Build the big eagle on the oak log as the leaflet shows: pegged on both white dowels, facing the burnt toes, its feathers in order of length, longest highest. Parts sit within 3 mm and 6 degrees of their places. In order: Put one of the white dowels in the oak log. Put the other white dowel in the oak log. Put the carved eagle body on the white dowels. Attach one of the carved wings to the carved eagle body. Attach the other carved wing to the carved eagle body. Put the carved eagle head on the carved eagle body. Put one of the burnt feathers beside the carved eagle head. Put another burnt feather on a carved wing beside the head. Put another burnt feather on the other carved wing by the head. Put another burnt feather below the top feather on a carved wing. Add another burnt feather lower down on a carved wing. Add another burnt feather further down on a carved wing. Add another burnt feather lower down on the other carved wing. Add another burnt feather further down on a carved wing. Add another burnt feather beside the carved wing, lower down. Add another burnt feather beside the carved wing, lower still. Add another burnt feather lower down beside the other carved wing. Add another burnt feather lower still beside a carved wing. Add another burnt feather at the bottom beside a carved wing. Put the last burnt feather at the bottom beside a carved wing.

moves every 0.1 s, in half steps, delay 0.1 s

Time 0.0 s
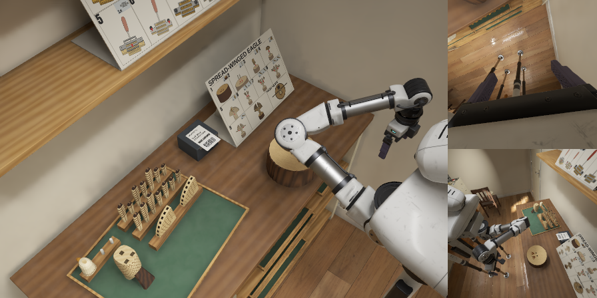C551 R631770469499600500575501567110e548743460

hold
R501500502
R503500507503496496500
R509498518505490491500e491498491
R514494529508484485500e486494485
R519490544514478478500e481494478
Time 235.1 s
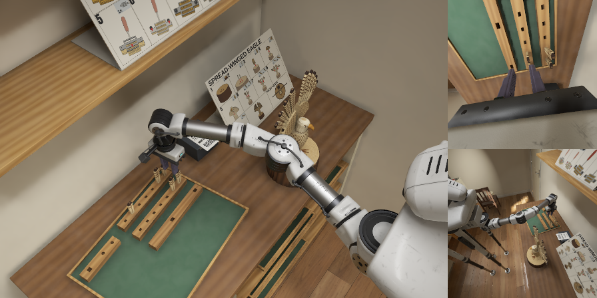C551 R451802471500600501415500552028e537747444

R495548513
R498534505
R499522503
R501510502
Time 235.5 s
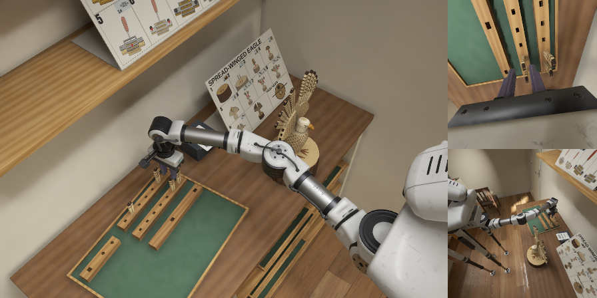C551 R451809472500600501415500552028e537751444

R501502502
hold
hold
R501522506
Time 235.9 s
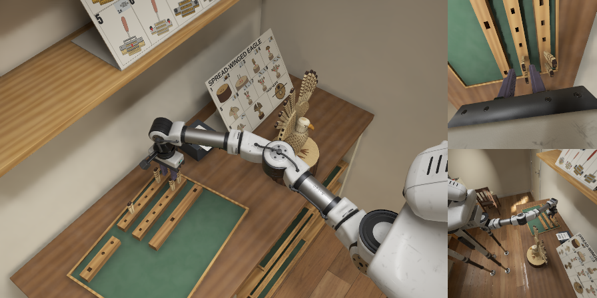C551 R451809472500600501415500552028e537751444

R502544510502502499500
R502560510504502498500
R501560506
R499548503
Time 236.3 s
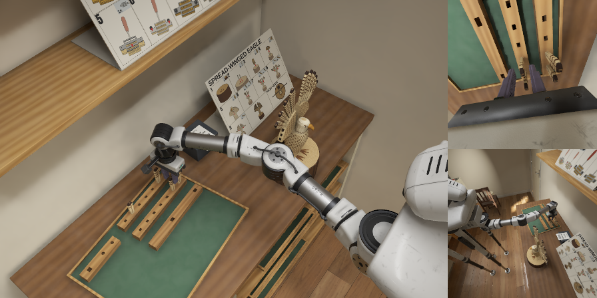C551 R451821474501600502415499553028e537756445

R500532500
R500514500
hold
R500500500
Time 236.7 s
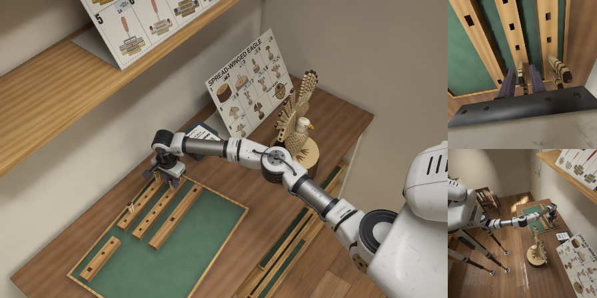C551 R451824474501600502415499553028e537758445

hold
R500500500500500500472
hold
hold
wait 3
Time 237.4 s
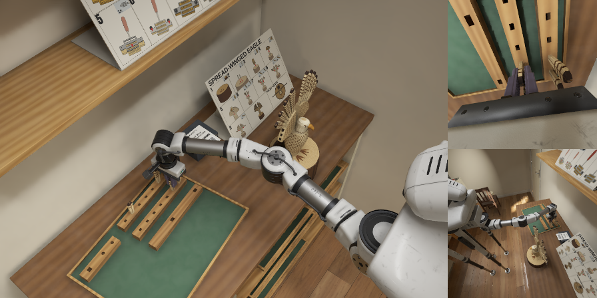C551 R451824474501600502415499553007e537758445

hold
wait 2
R500490500
R500478500
R503460496
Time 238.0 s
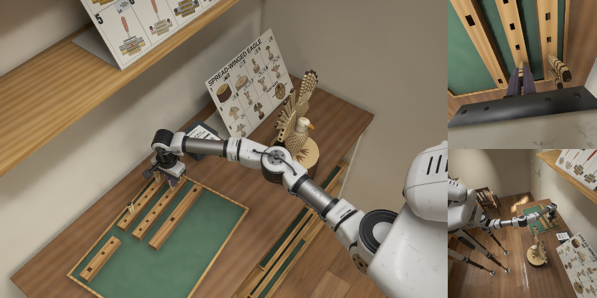C551 R451822474501600502415499553006e537757445

R506450490501500502500
R522446472504500503500
R541448452504502503500
R565450431504504505500
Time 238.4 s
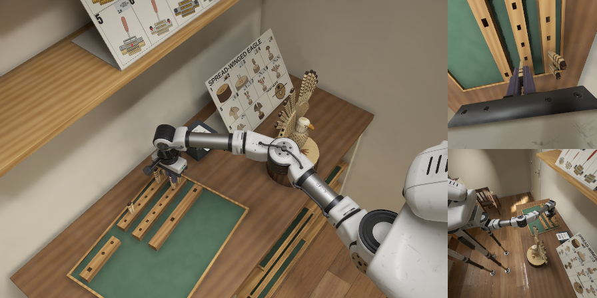C551 R455811469499600505415496553006e545749450

R583454418503504507500
R601458419500504509500
R612460429494504510500
R624464448487504510500
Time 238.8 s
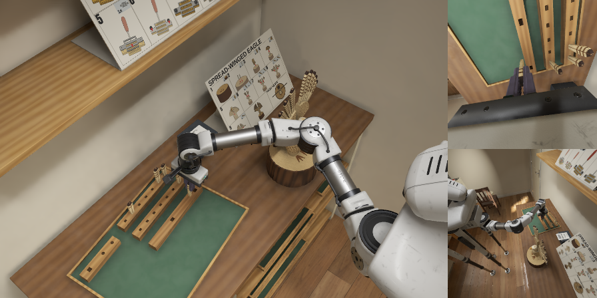C551 R475802453492600505417490556006e570738459

R631468469482504513500
R635470487476504514500e666516518
R637468495472502516500e673534506
R636468502469500515500e671546492
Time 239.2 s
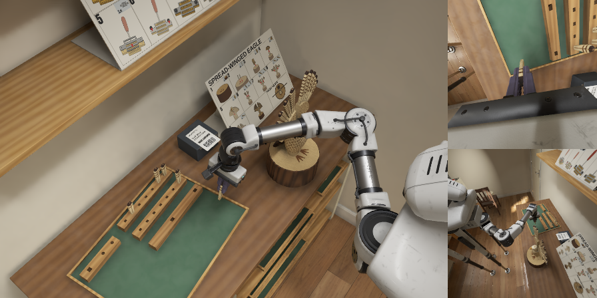C551 R502795448481598491420490559006e603739462

R637468504469500515500
R636468506467500515500
R637466508467500518500
R637466512467498518500
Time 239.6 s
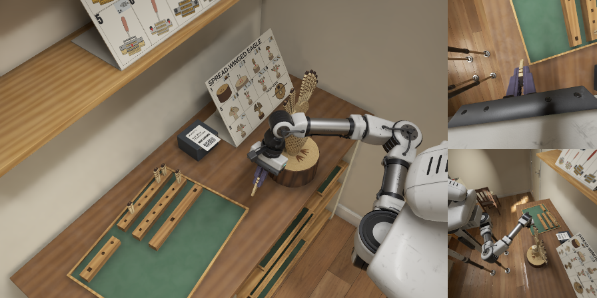C551 R534787450468589468422494562006e636751455

R636466515467496518500
R634466520465496519500e594572433
R634466525463496520500e576570435
R628466528463496520500e556558445
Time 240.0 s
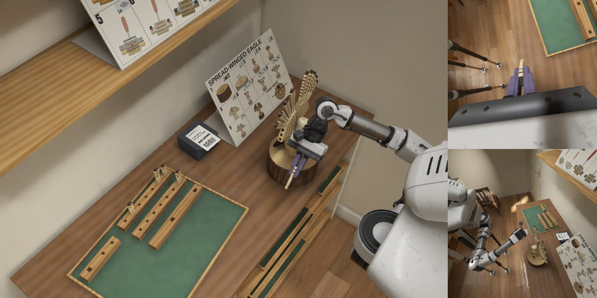C551 R558781453458576450421497561006e657765441

R620468529467494518500e542542453
R601474527470494516500e535510461
R582476523476496514500e529470468
R561482517483498510500e522460476
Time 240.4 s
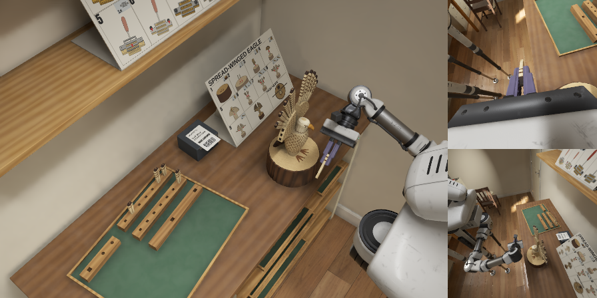C551 R579775459452558435420500559006e665767432

R546486513488498508500e513478485
R531490510492498506500e508490489
R520494506493500503500e506488495
R510498502496500502500e503490496
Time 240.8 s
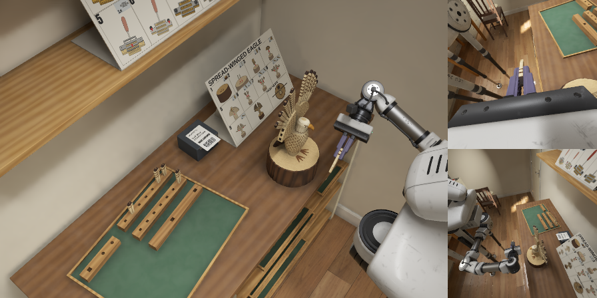C551 R586773461450552431419501559006e667763430

hold
hold
hold
B501498500
B502493500
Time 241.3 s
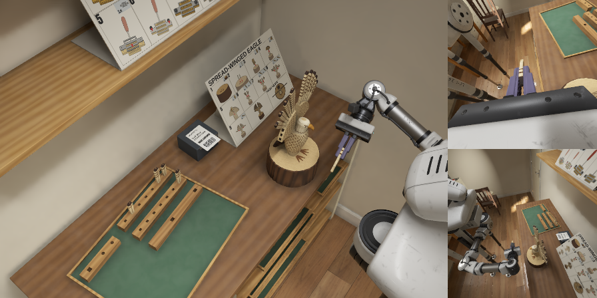C551 R587773461450551430419501559006e667763430

B504486500
B506479500
B509472499
B510467499
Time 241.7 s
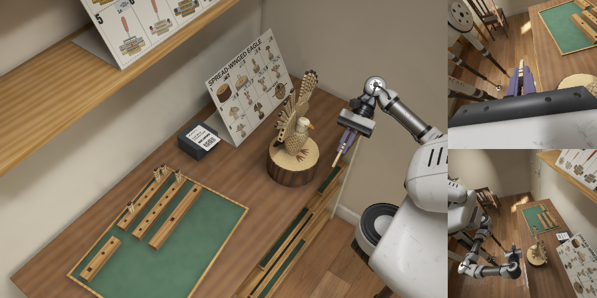C551 R590773468450551430419501559006e670763437

B512463500
R501500502 B512460500
B513458499
B512459499
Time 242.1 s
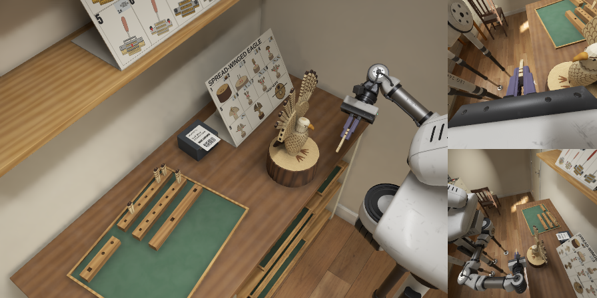C551 R596773485450551430419501559006e677763453

B512460500
B511463500
B510467500
B509473499
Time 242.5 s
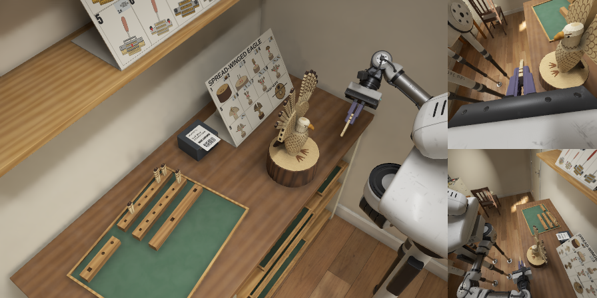C551 R603773500450551430419501559006e683763468

B507479499
B504486500
hold
hold
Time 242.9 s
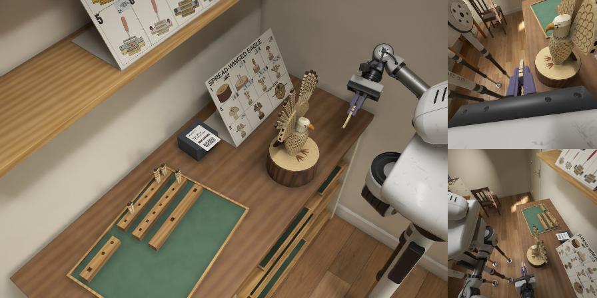C551 R605773507450551430419501559006e685763475

hold
hold
hold
hold
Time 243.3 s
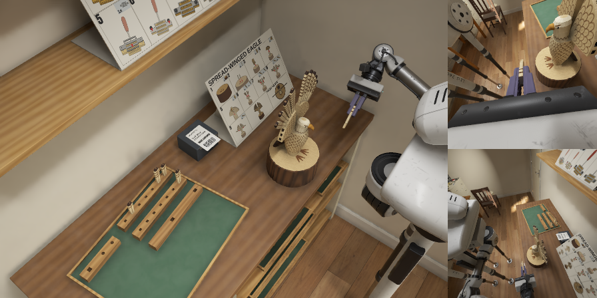C551 R605773506450551431419501559006e685763474

hold
R492498515
R484494532499500503500
R473492555497502504500
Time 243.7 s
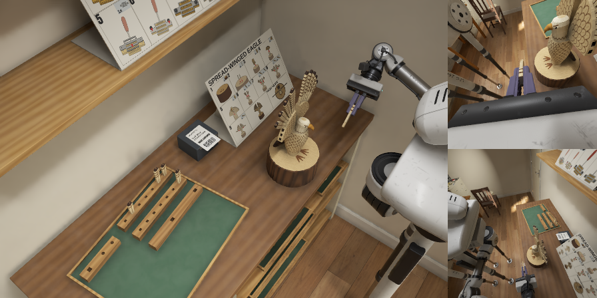C551 R603772511449550430419500559006e683762477

R464488573498502505500
R453484591498502505500
R443482604498502505500
R435484602496502506500
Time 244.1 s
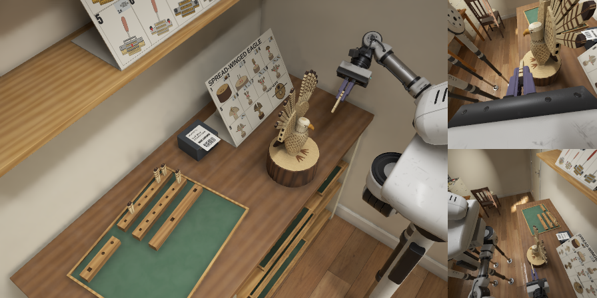C551 R595769527447548430420499560006e669760491

R432486590496502506500
R436486566493500503500e408480553
R443486543489498501500e421454538
R455492517491496500500e449454518
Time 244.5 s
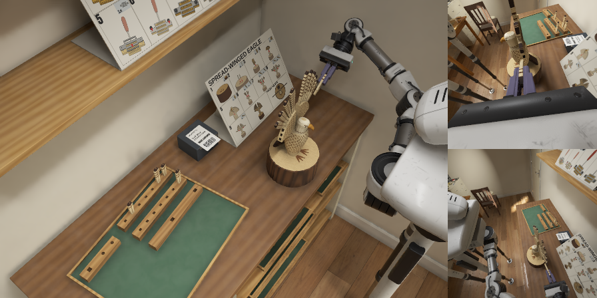C551 R582767542446542427420500560006e650755503

R468500498496498500500
R480506490
R488506488
hold
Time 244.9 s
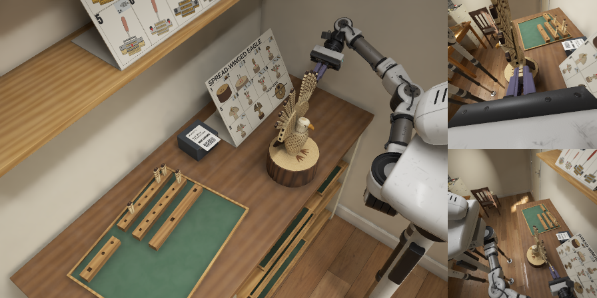C551 R577767541447541426419502559006e648752503

hold
hold
R503504483
R504508467
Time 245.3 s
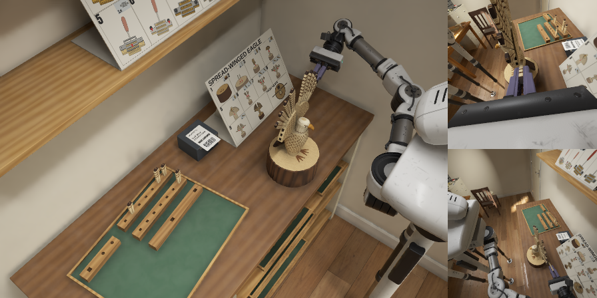C551 R577768539447541426419502559006e649752503

R507510463
R507506472
R502504486
hold
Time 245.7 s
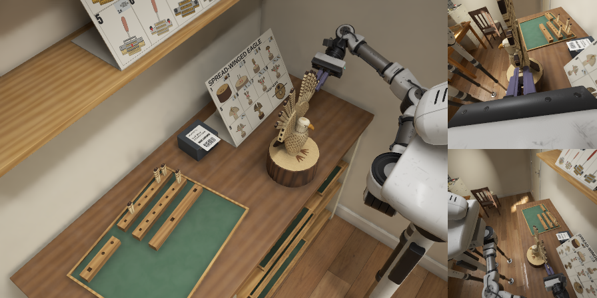C551 R578769533447541426419501559006e656753500

hold
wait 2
R498502496
R497504495
R497504495
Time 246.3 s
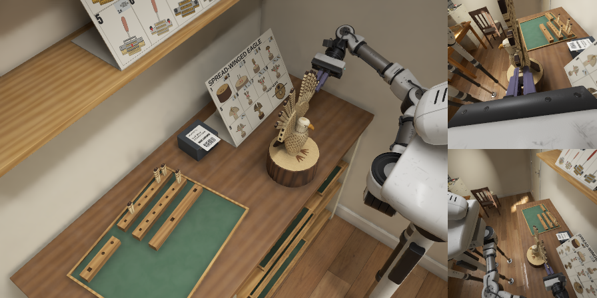C551 R577770533447541426419501559006e656753499

R496502497
R496502497
R496502495
R497502495
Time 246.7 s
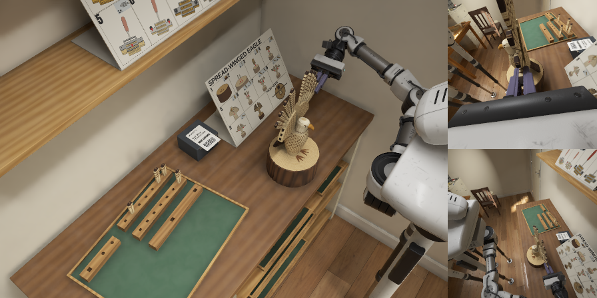C551 R577770532447541426419501559006e656754499

R497502495
R496504495
R495504494
R495504494
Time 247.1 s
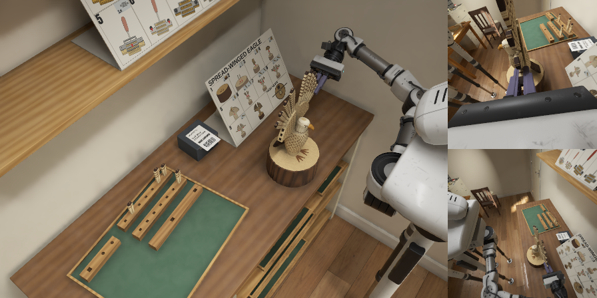C551 R576771531447541426419501559006e657754499

R495504494
R495504494
R495504494
R497502493
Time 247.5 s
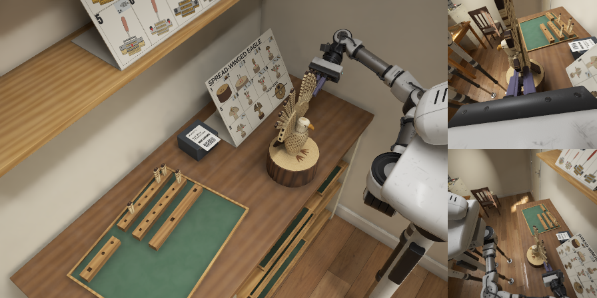C551 R575771529447541426419501559006e657754499

R497502495
R498502496
R496504495
R500500500
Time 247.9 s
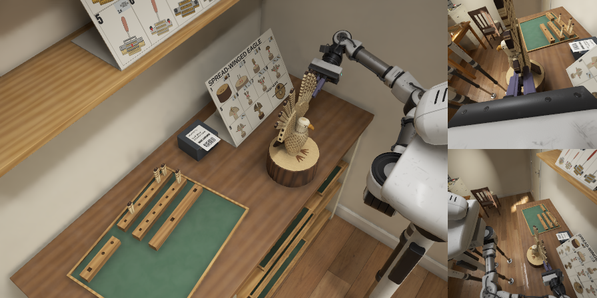C551 R574772529446540426419501559006e658755498

hold
hold
hold
hold
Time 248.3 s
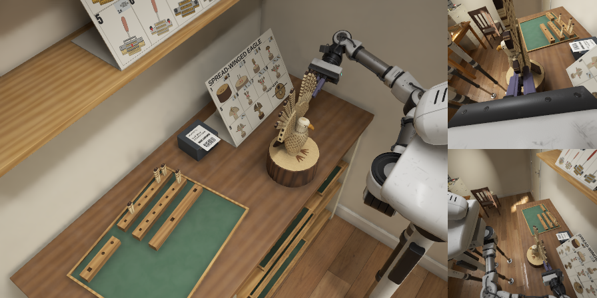C551 R574772529447541426419501559006e658754498

hold
R500500500500500500522
hold
hold
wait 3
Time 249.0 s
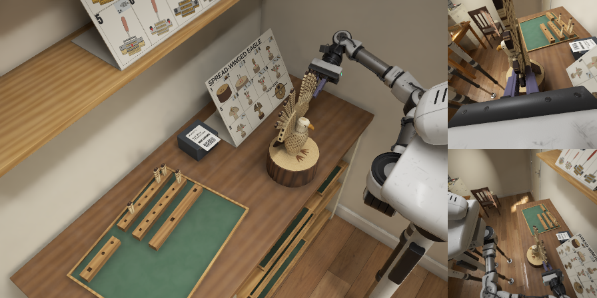C551 R574772529447541426419501559027e658754498

hold
R503496507
R512490516
R522484527502500499500
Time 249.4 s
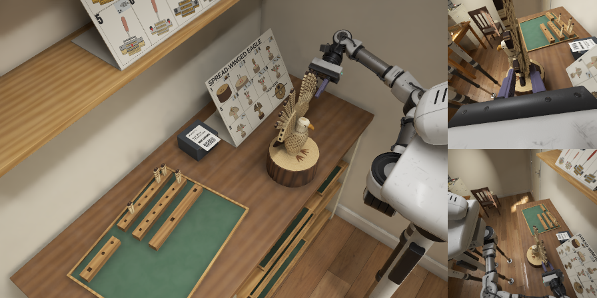C551 R575771530447541426419501559028e657754499

R532478534504500500500
R544472532513496500500
R554468521522494500500
R552468497530490499500
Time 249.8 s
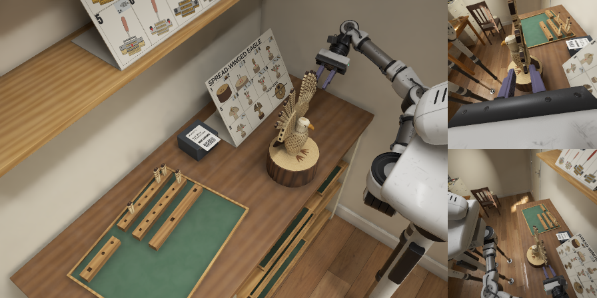C551 R584765537448547429418496557028e656750499

R542472471538488500500
R522474443542484500500
R502476420546480498500
R482476398547476497500
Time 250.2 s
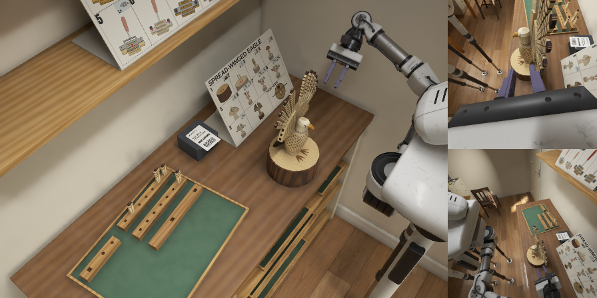C551 R589759524457570442411480541028e667741490

R469478384551474496500
R462482378551470491500
R458484378550466489500
R452488381547464487500e492448479
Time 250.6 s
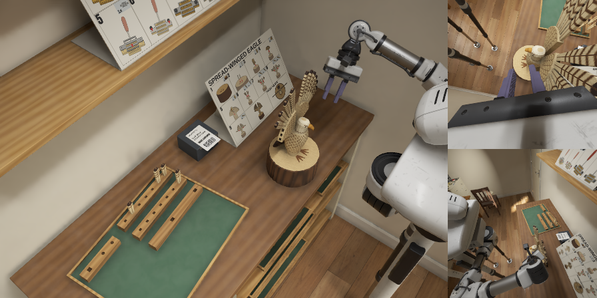C551 R581755499473589464404475512028e673730479

R450490382546464485500e473468508
R451490388541466483500e451484537
R455490397536468483500e431490555
R461492414530472484500e423484552
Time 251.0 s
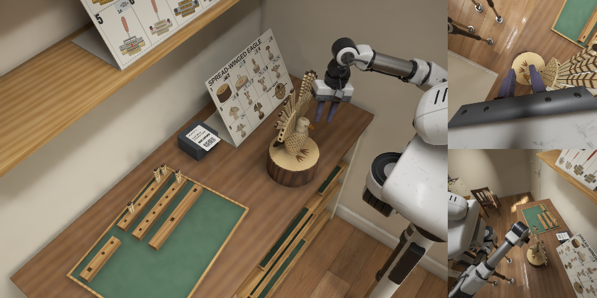C551 R572753479489598485402486485028e664725485

R469492431523476487500e422486546
R478494449517482490500e429494541
R484496461512486492500e437500535
R488498475506492495500e457498521
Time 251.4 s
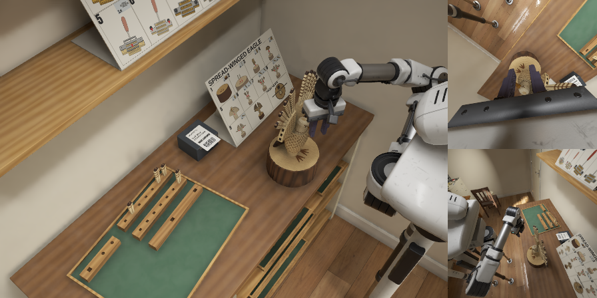C551 R567752466499600499405498470028e650723493

R492498484505494496500
R496498491
hold
R500500500
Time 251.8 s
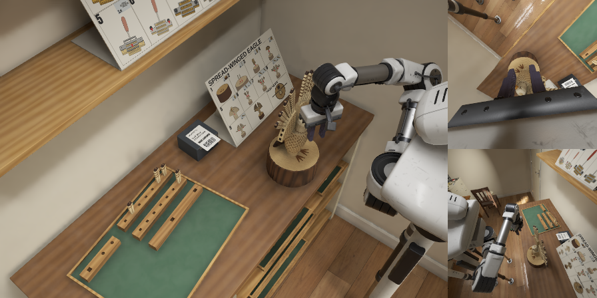C551 R566752464500600500405500468028e646721494

hold
hold
Re490514511
Re482526522
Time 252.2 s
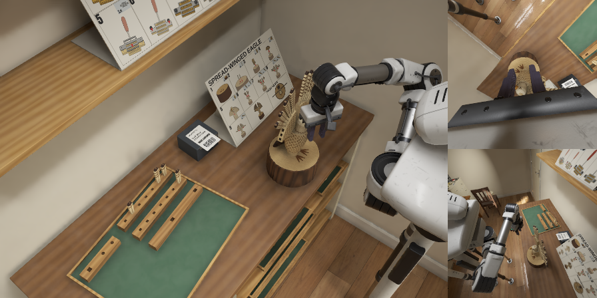C551 R566752464500600500405500468028e646723495

hold
hold
hold
hold
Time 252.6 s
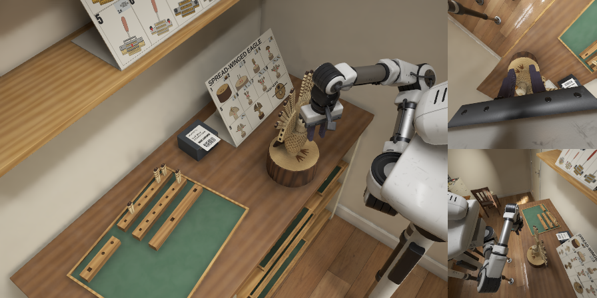C551 R566752464500600500405500468028e644725497

B500501500
B501504500
B502508500
B503512500
B503516500
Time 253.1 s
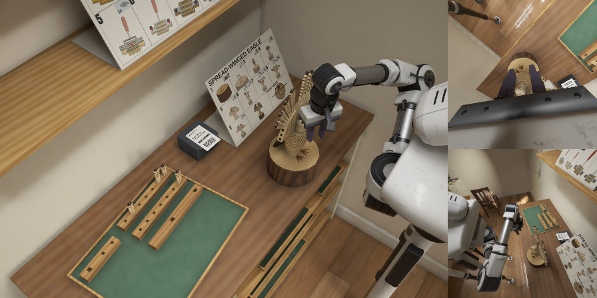C551 R564752463500600500405500468028e642725495

B504520500
B504523500
B505526500
B506529501
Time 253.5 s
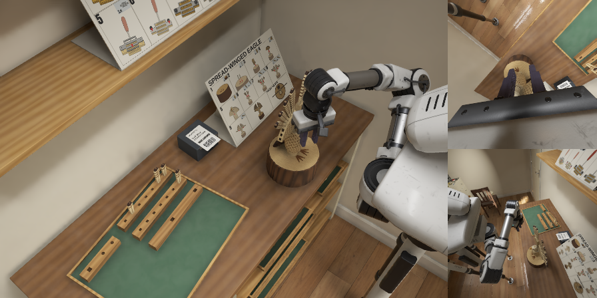C551 R558752457500600500405500468028e635725489

B507532501
B507534500
B508537500
B508539500
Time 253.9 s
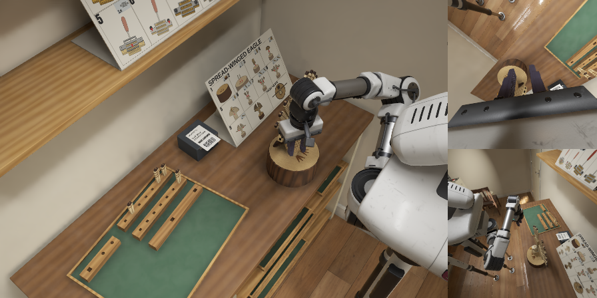C551 R547752448500600500405500468028e623725479

B508541501
B509543501
B509544501
B509545500
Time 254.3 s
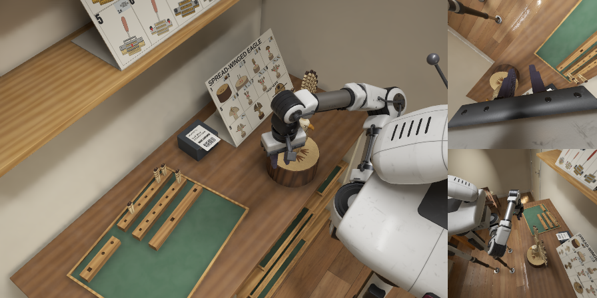C551 R531752435500600500405500468028e609725468

B509546500
B510547500
B510547501
B510547501
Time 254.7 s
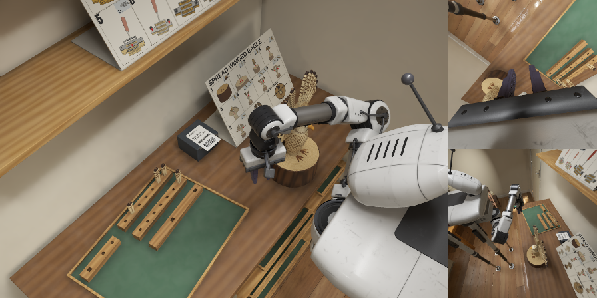C551 R516752422500600500405500467028e594725455

B509546501
B509546500
B509545500
B509543500
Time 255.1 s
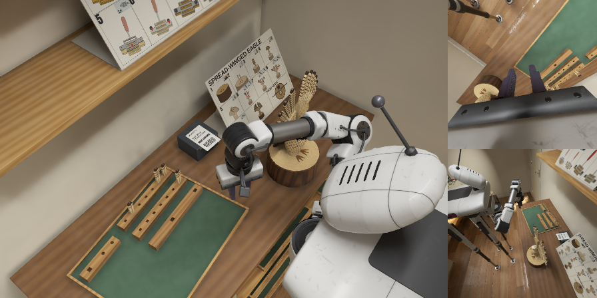C551 R501752409500600500405500467028e579725442

B509541501
R501500502 B508539501
B508538500
B507535500
